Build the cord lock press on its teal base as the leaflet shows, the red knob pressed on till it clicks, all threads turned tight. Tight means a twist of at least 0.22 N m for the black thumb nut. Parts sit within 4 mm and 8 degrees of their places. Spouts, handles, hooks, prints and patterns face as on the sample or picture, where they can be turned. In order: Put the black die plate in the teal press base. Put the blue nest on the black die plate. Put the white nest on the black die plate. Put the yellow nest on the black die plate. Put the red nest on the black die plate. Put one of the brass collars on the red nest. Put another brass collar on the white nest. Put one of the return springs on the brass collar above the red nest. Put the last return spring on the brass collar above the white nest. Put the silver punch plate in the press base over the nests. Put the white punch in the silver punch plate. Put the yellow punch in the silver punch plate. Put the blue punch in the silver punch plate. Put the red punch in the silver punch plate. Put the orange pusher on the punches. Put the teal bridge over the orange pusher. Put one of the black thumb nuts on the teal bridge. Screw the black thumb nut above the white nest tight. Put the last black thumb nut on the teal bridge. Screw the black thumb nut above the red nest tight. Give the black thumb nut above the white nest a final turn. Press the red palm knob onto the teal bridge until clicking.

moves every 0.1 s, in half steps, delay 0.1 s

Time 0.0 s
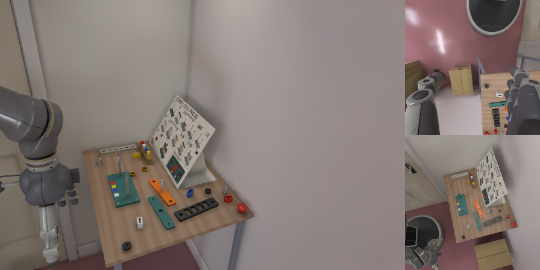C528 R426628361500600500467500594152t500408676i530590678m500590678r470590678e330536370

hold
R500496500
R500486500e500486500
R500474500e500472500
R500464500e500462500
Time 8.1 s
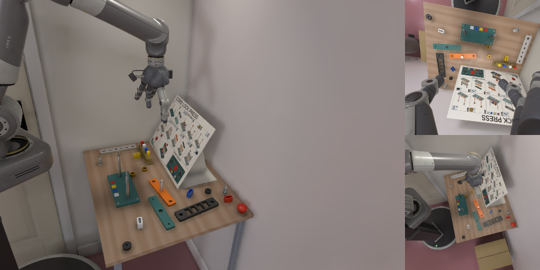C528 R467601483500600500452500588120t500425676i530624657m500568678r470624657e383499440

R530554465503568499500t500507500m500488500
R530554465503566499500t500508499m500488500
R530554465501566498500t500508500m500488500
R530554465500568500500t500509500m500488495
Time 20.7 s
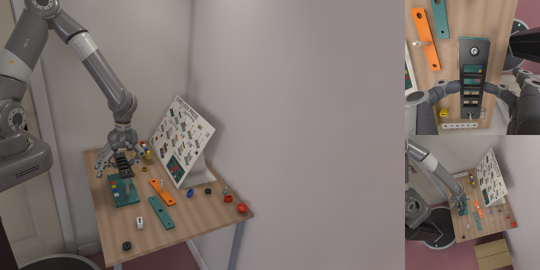C528 R434658470495600499411495455043t500465658i530595676m500531661r470594677e371519490

R500512500
R500528500
R500546500
R500558500
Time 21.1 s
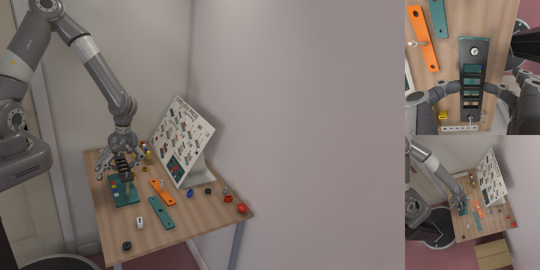C528 R434663471495600499411495455043t500465658i530595676m500531661r470594677e373521492

R500562500
R500562500
R500558500
R501550498
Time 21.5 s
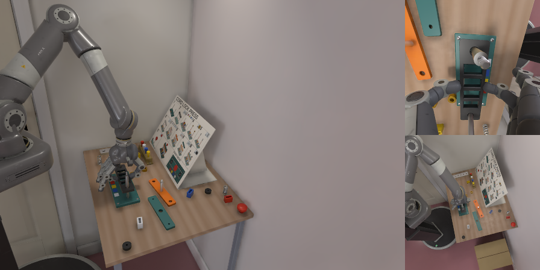C528 R434677471495600499411495455043t500465658i530595676m500531661r470594677e381530497

R501536498
R500524500t500510496m500485494
R500512500t500503499m500495499
R500504500t500499500m500501500
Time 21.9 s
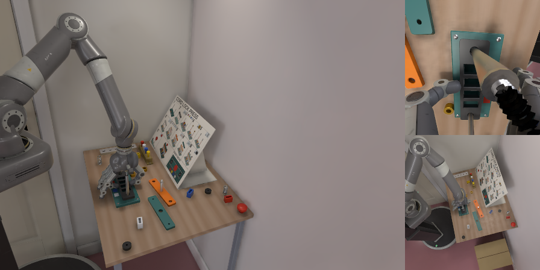C528 R434685470495600499411495455043t500465658i530595676m500532661r470594677e387536500

Rt500498500m500501500
Rt500496500m500502499
R500496500t500495502m500503501
R500494500t500495505i500514493m500505504r500515492
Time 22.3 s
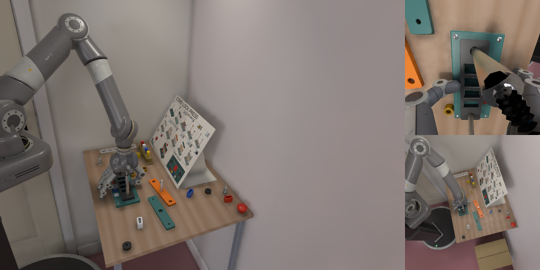C528 R434685470495600499411495455049t500463658i530595676m500535661r470594677e387536500

Rt500498503i500517491m500503504r500517491
R500498500t500501501i500517490m500501502r500517490
R500500500i500516489r500515490
Rt500501499i500513490r500512491
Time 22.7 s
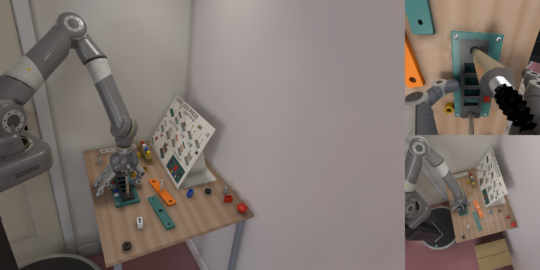C528 R434684471495600500411495455054t500461662i530612667m500538665r470612667e387536500

R500500500i500510492r500510492
R500494500t500499501r500506495
R500484500
R500472500
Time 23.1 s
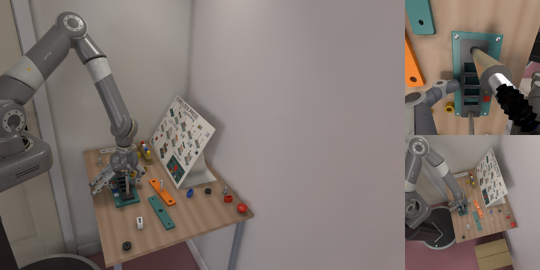C528 R434683471495600499411495455054t500461661i530624658m500538665r470624658e386535500

R498464499
R501468498
R500478500
R500490500
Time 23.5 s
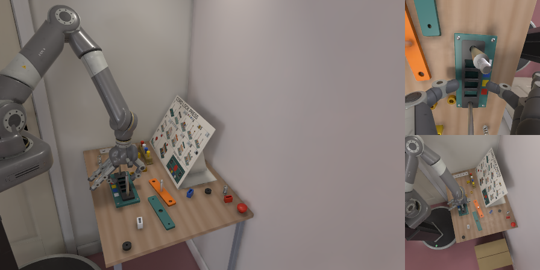C528 R434676470495600500411495455054t500461662i530624657m500538665r470624658e382530497

hold
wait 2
Rt500493506m500506505
Rt500477514m500523513
Rt500460515m500537514
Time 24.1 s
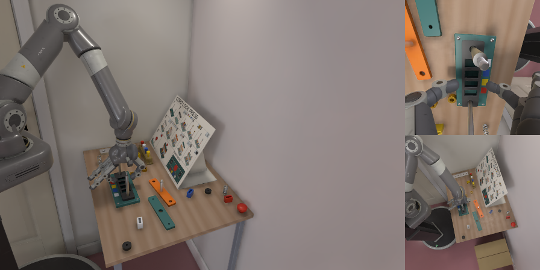C528 R434676470495600499411495455057t500459664i530624657m500539666r470624658e381530497

Rt500458508m500542507
Rt500470501m500526501
Rm500515498
Rt500493498
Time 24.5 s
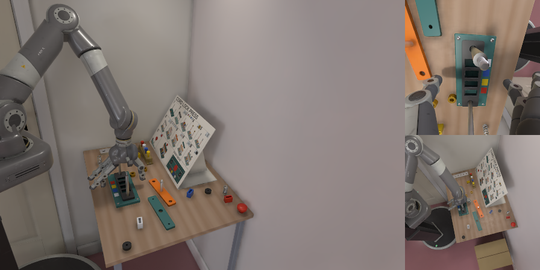C528 R434676470495600499411495455147t500415678i530624657m500585679r470624658e382530497

hold
R502498501t500502499m500495500
R506492500499500502500t500511499m500488500
R513482498499500504500t500511500m500488500
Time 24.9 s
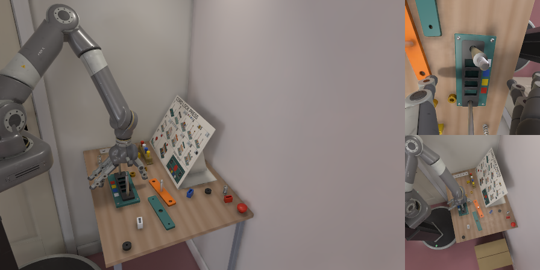C528 R434675470495600499411495455152t500410676i530624657m500589678r470624658e381530497

R526464496498502508500t500511500m500489500
R539448495495502511500t500508500m500489500
R554432494494500513500t500507500m500489500
R568422490493500515500t500506500m500489500
